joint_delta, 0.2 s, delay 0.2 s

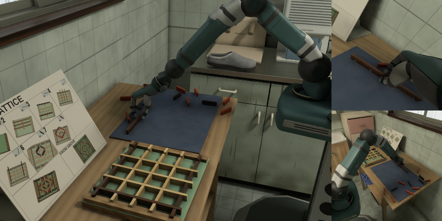R joints -23 42 98 -2 19, 645 281 30, 3 22 -97, 99 15 7, 5, tips 15 32 124, 16 61 125, 7 43 74. Torso joints 545. Base. Camera 24 1308 662, 39 -80 -45, -90 -45 1

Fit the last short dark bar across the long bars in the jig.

R500500500500500495t500507500i501491500m500500500 B500500500
